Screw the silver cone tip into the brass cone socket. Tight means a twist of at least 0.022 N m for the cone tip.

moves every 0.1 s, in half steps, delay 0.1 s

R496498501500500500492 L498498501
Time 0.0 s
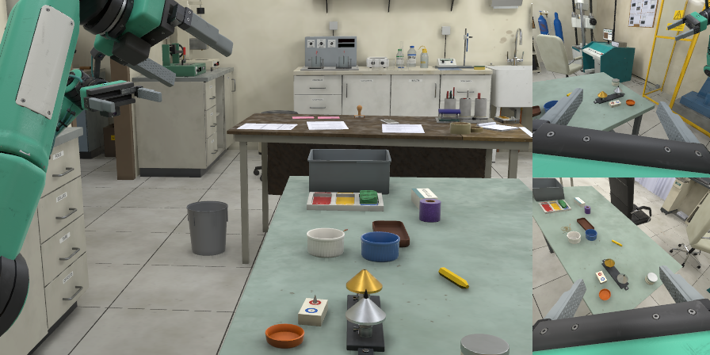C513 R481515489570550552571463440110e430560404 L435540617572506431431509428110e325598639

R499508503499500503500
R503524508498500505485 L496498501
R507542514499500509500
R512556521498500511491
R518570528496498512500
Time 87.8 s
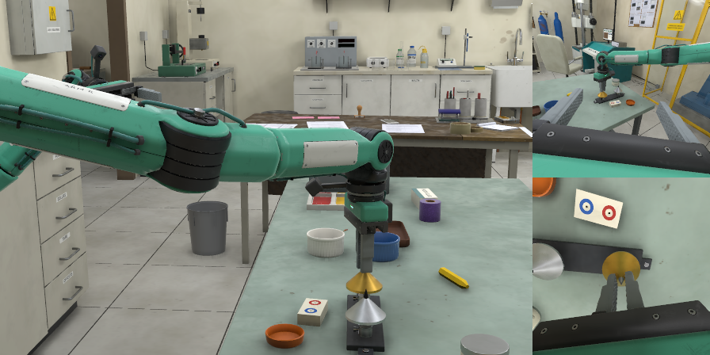C513 R546610545500600500465500594013e475543485 L435540617572506431431509428110e325598639

R497498499
hold
hold
R497498499500504500495e496508512
R497498499500516500500
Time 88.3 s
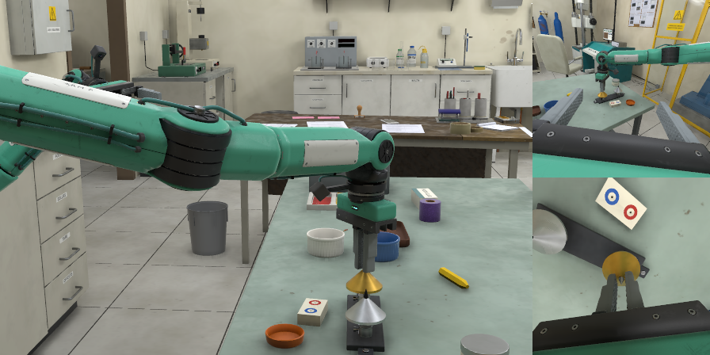C513 R546610545500600500449500586013e475542485 L435540617572506431431509428110e325598639

R497498499500552500497
R497498499500588500500
R497498499500604500497
R497498499500608500500
R497498499500608500500
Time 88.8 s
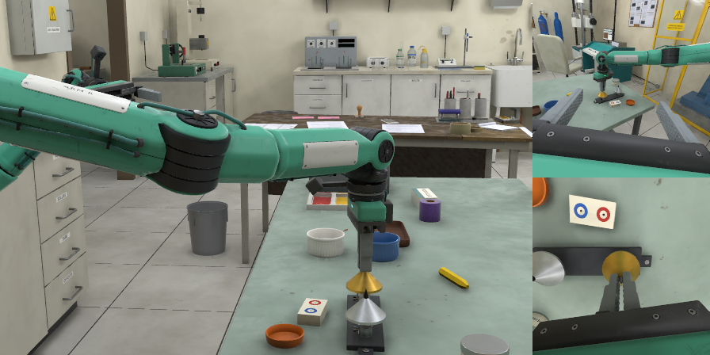C513 R546610545500600500516500599007e475544485 L435540617572506431431509428110e325598639

R497498499500606500500
R497498499500608500500
R497498499500608500500
R497498499500608500500e493512511
R497498499500608500500
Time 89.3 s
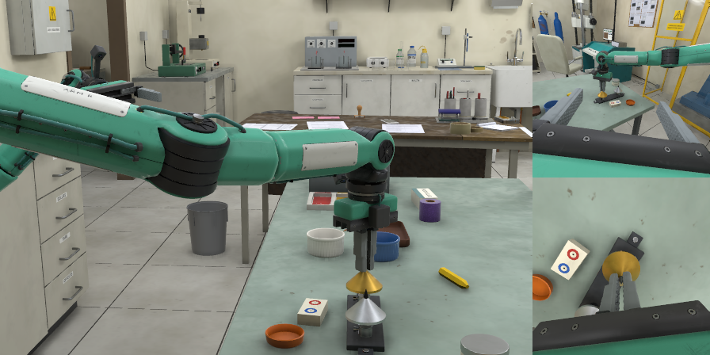C513 R546610545500600500588500547007e474545486 L435540617572506431431509428110e325598639

R497498499500608500500
R497498499500606500500
R497498499500608500500
R497498499500608500500
R497498499500606500500
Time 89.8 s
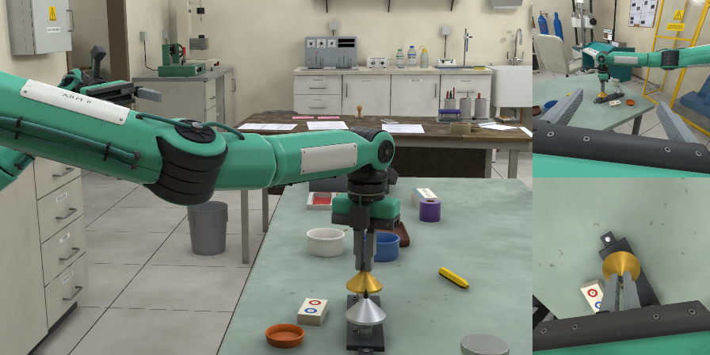C513 R545610545500600500585500447007e474547486 L435540617572506431431509428110e325598639

R497498499500606500500
R497498499500608500500
R499496498500608500500e495512515
R499496498500608500500
R499496498500608500500
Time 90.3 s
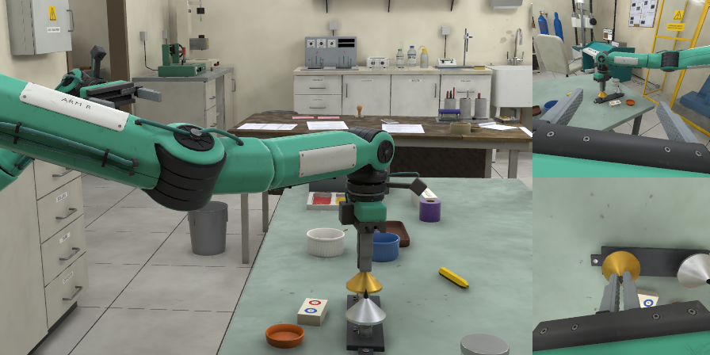C513 R545610545500600500499500400007e473550487 L435540617572506431431509428110e325598639

R497496499500606500500
R497496499500608500500
R497496499498608501500
R499496498500608500500
R499496498500608500500
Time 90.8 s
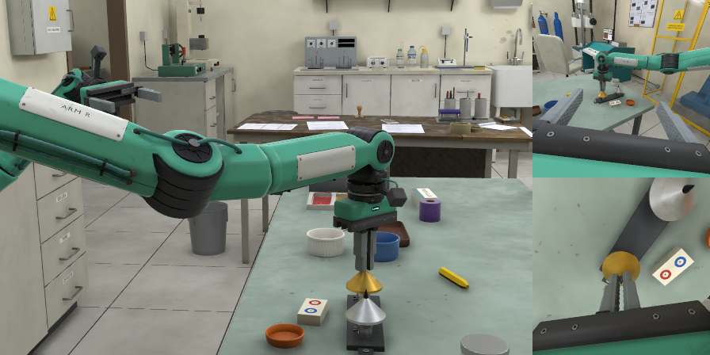C513 R545610545500600500413500450007e472552488 L435540617572506431431509428110e325598639

R499496498500608500500
R499496498500606500500
R499496498500598500506e493508517
R499496498500558500500
R497496499500506500500
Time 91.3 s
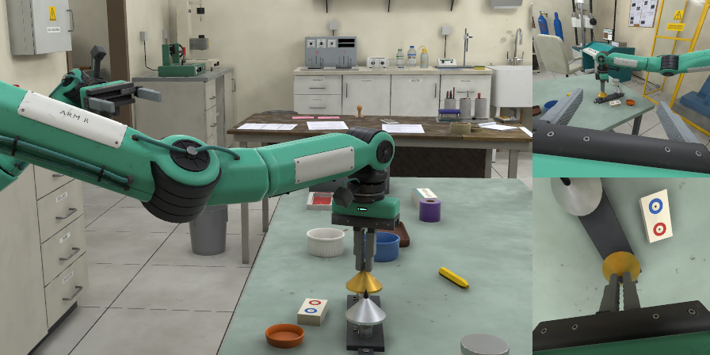C513 R546610545500600500414500551013e470555490 L435540617572506431431509428110e325598639

R496498499500452500500
R497498499500410500500
R497498499499394498500
R496498499502392499500
R497498499500394500500
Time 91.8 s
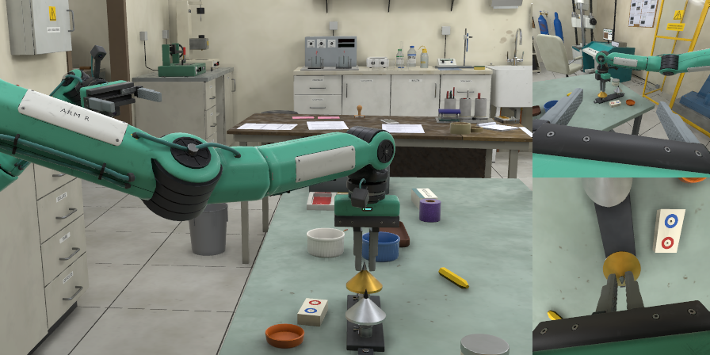C513 R546610545500600500400500499013e471553489 L435540617572506431431509428110e325598639

R499496498499392498500
R497496499500394500500
R496498499500394500500
R497498499502392499500
R497496499502392499500
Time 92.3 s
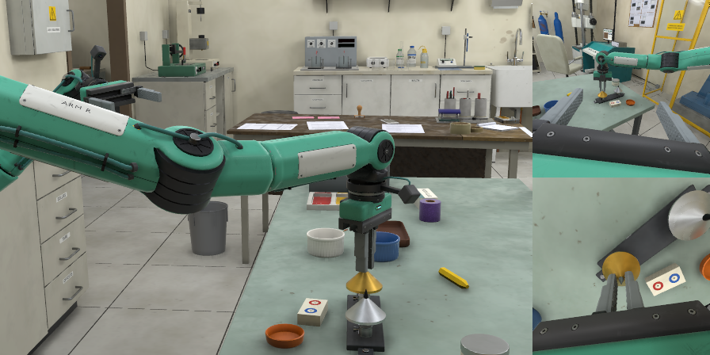C513 R545610545500600499450499414013e473550487 L435540617572506431431509428110e325598639

R497496499500392500500e500496511
R497498499499392498500
R496500501500392500500
R497498499500392500500
R497496499502392499500
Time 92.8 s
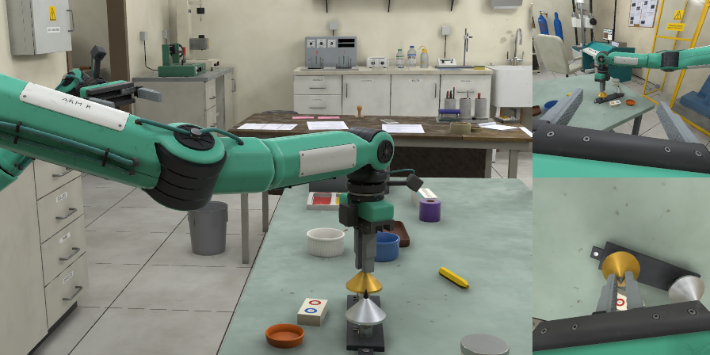C513 R546610546500600500557500418013e473548487 L435540617572506431431509428110e325598639

R497496497502392499500
R497496499500392500500
R498498501499392498500
R498498501500392500500
R497498497500394500500
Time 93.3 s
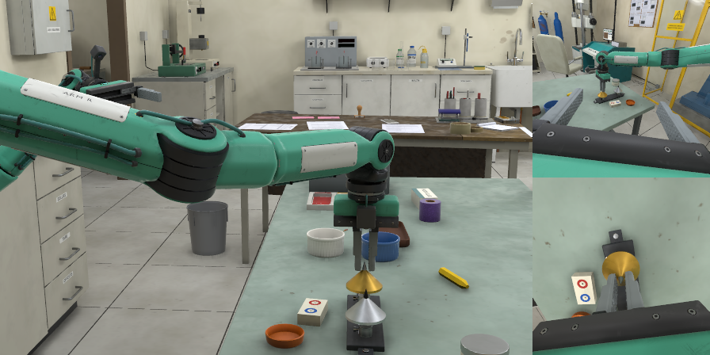C513 R546610546500600500600500498013e474546486 L435540617572506431431509428110e325598639

R496496499502394499500
R497496499500392500500
R497498499500392500500
R498498501500392500500
R497498499500394500500e498502513
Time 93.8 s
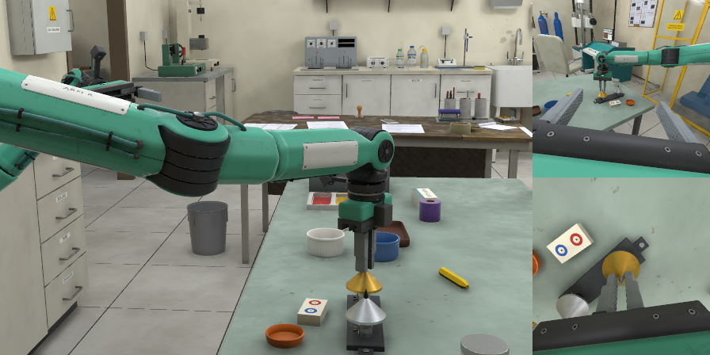C513 R546610545500600500553500585013e475544485 L435540617572506431431509428110e325598639

R496498499500394500500
R495498498500392500500
R497496499500400500500
R497498499500438500500
R497498499500478500500
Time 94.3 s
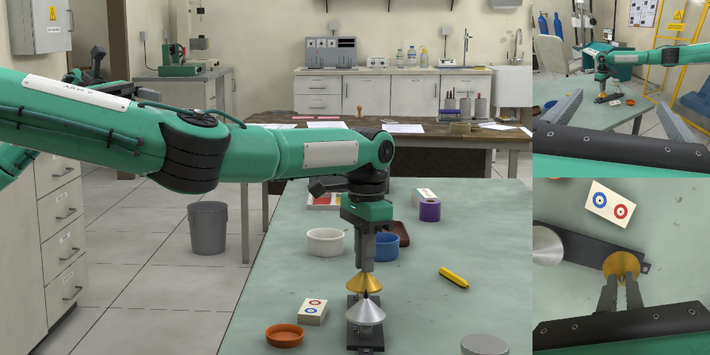C513 R546610545500600500451500587013e475543485 L435540617572506431431509428110e325598639

hold
hold
R497498499500506500495
R497498499500518500500
R496496499500552500495
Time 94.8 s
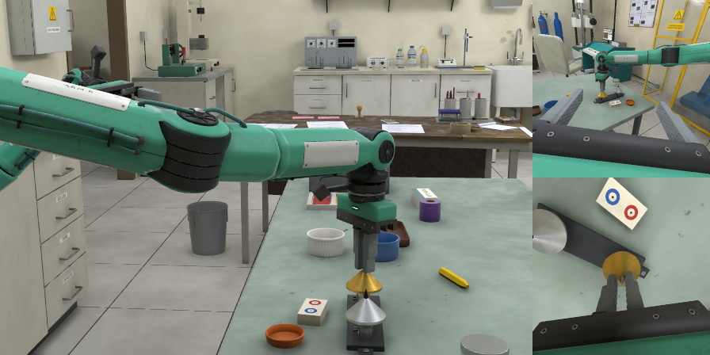C513 R546610545499600500449500586013e475543485 L435540617572506431431509428110e325598639

R497498499499588498497
R497498499500604500500
R497498499500608500497
R497498499500610500500
R497498499500608500497
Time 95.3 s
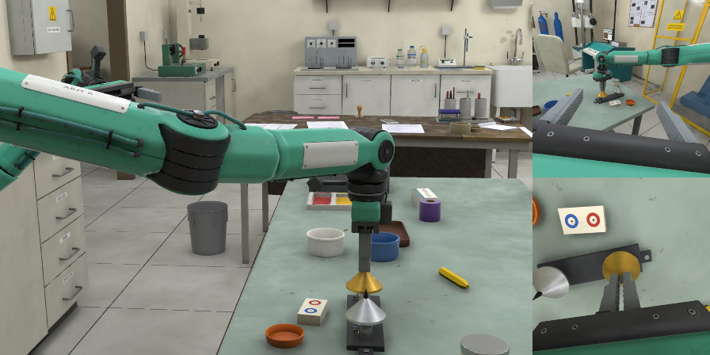C513 R546610545500600500535500594007e475544485 L435540617572506431431509428110e325598639

R497498499500608500500
R497498499500608500500e493512511
R497498499500608500500
R497498499500606500500
R497498499500608500500
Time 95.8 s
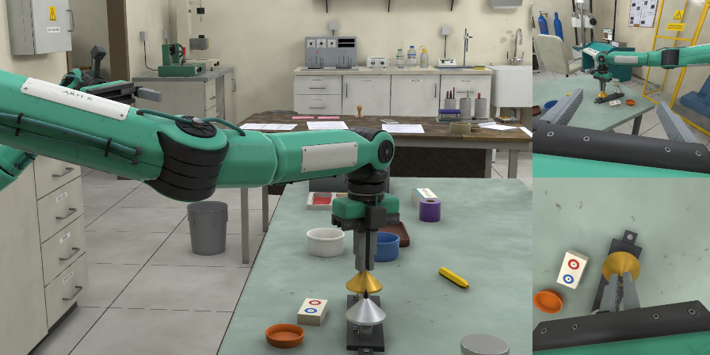C513 R546610545500600500596500527007e474546486 L435540617572506431431509428110e325598639

R497498499500608500500
R497496499500606500500
R497496499500608500500
R497496499500608500500
R497496499500608500500
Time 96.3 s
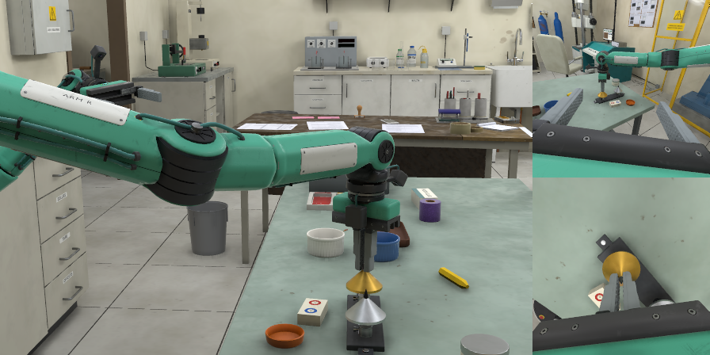C513 R545610545500600500573500431007e474548486 L435540617572506431431509428110e325598639

R497496499500608500500e495512515
R497496499500608500500
R497496499500608500500
R497496499500608500500
R497496499500608500500
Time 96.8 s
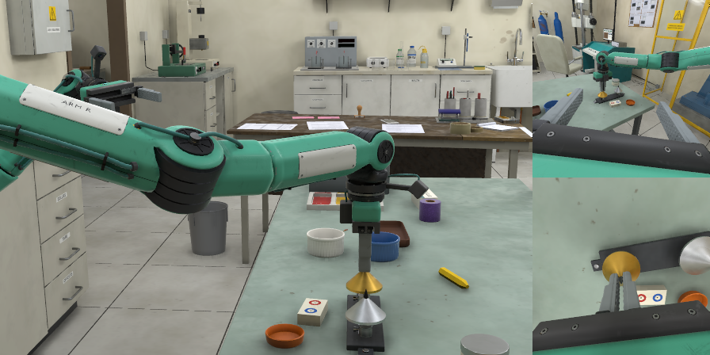C513 R545610545500600500477500403007e472550487 L435540617572506431431509428110e325598639

R497496499500608500500
R497496499500608500500
R497496499500608500500
R497496499500608500500
R497496499501608502500
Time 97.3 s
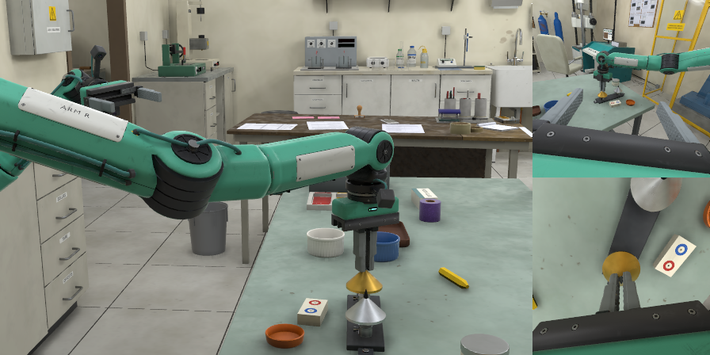C513 R545610545500600500405500470007e472552488 L435540617572506431431509428110e325598639

R499496498501608502500
R499496498500600500506e495508521
R499496498500558500500
R496498499500504500500
R497498499500454500500
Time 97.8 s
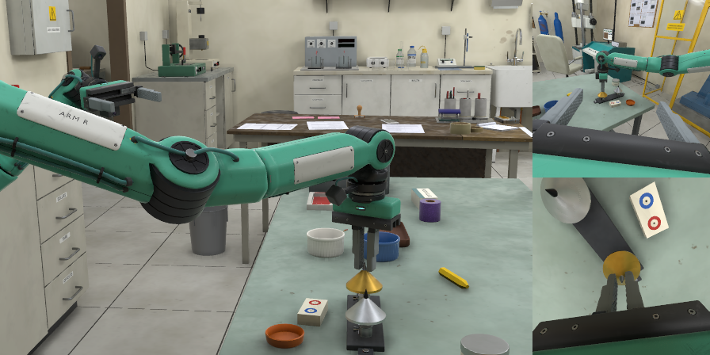C513 R546610545500600500416500554013e470555490 L435540617572506431431509428110e325597639

R497498499500418500500
R497498499499402498500
R496498499499400498500
R497498499500398500500
R497496499500400500500
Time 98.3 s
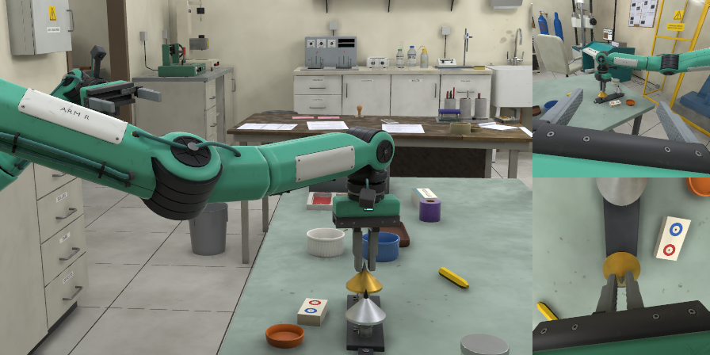C513 R545610545500600500401500485013e471553488 L435540617572506431431509428110e325598639

R497496499502400499500
R497498499500400500500
R497498499500400500500
R496498499502400499500
R497498499501400497500
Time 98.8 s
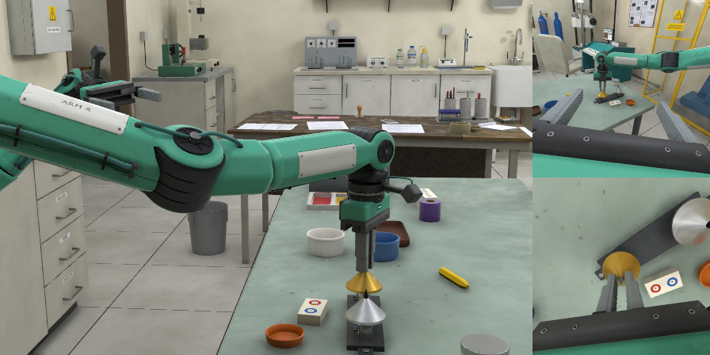C513 R546610545500600500465500406013e473550487 L435540617572506431431509428110e325598639

R497496499499406498500e501498510
R497496499500442500500
hold
hold
hold
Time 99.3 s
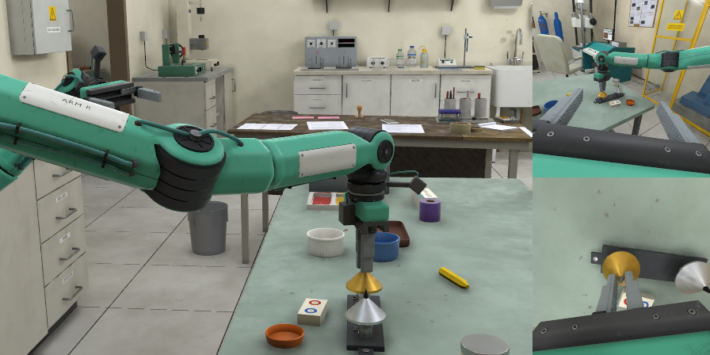C513 R545610545500600500519500402013e473549487 L435540617572506431431509428110e325598639

R497496499500500500495
hold
R497498499500500500497
hold
R497498499500500500497
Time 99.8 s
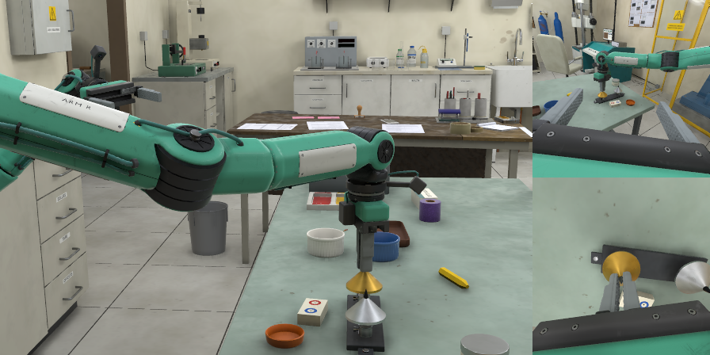C513 R545610545500600500519500402007e473549487 L435540617572506431431509428110e325598639

hold
R497498499500524500500
R497498499500566500500
R497498499500594500500
R497498499500602500500
R497498499500602500500
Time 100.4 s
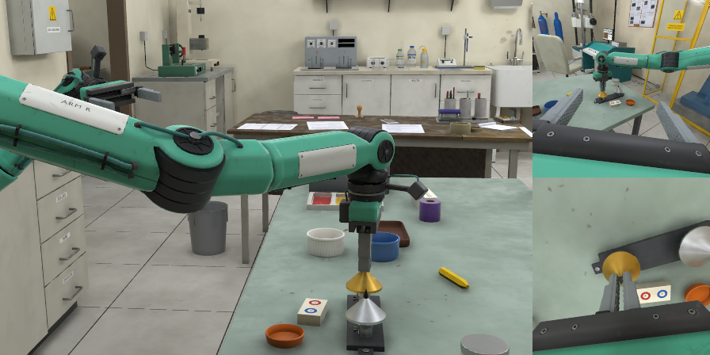C513 R546610545500600500457500409007e472550487 L435540617572506431431509428110e325598639

R497498499500604500500
R496498499500604500500
R496498499500602500500
R497498499501602502500
R497498499501602502500e494510519
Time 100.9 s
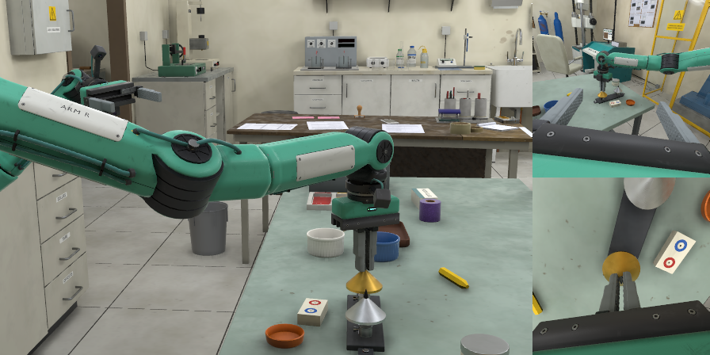C513 R545610545500600500403500476007e472552488 L435540617572506431431509428110e325598639

R497496499500604500500
R498496501500604500500
R498498501500580500500
R497498499500538500500
hold
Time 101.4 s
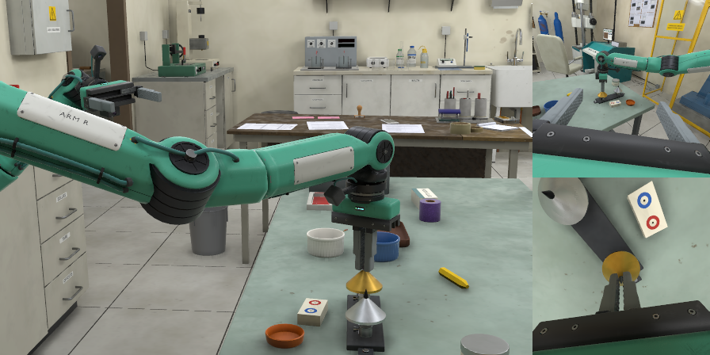C513 R545610545500600500418500557007e470555489 L435540617572506431431509428110e325598639

hold
R497498499500500500517
hold
hold
hold
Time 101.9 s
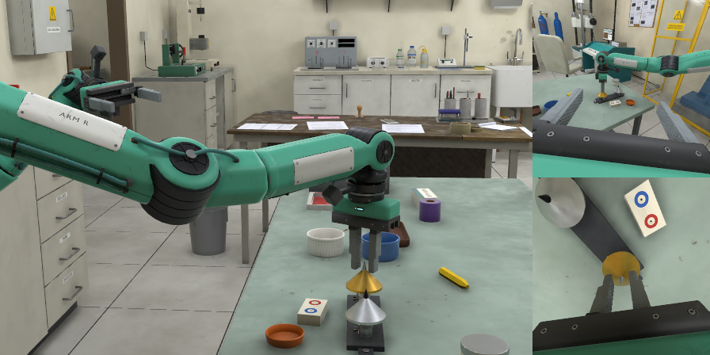C513 R545611545500600500419500558024e470555489 L435540617572506431431509428110e325598639

R497494499500500500516
R497482499
R497470499499500498514
R497462497502496493500
R494460496504492486513
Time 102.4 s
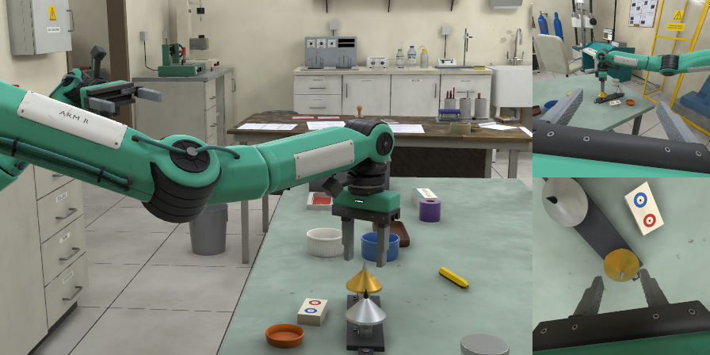C513 R545605545502600500418501557054e471554487 L435540617572506431431509428110e325598639

R490450495505488479500
R485440495506486475513
R478436491507486472500
R470438487508486474500
R463442485508484474500
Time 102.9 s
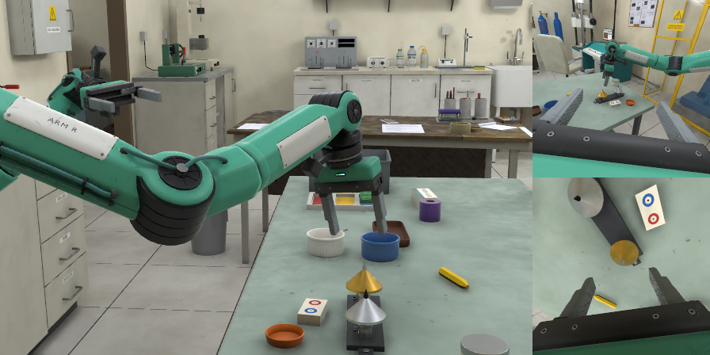C513 R541590543525596508414519547080e470557468 L435540617572506431431509428110e325598639

R461446486507484472500
R465456485505486473500
R470468487506486475500
R476478492506488481500
R483484493504492486500
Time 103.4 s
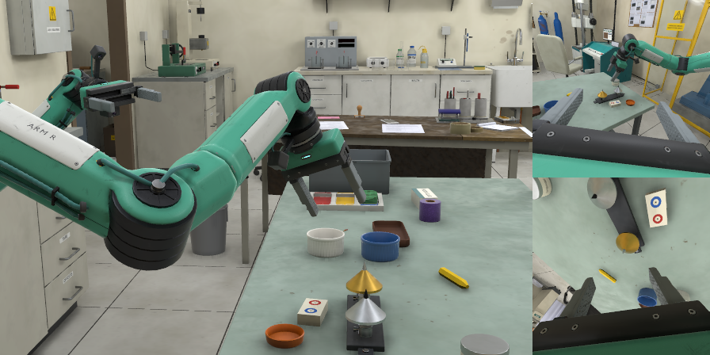C513 R533579540545587517415537538080e466559454 L435540617572506431431509428110e325598639

R490490497502496493500
R496496499501498497500
hold
hold
hold
